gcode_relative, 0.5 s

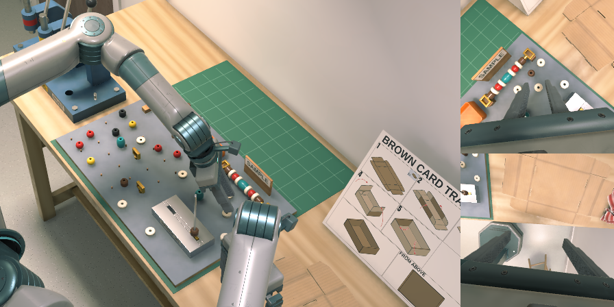R 463 -440 272, 0 0 -100, 0 -100 0, 128. L 669 -78 74, 31 -21 -93, -58 -82 -1, 39. Base. Camera -8 -986 1480, 40 54 -74, 84 -54 5

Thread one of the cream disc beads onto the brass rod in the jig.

T2 G91 G1 X0.7 Y0.5 Z0.2
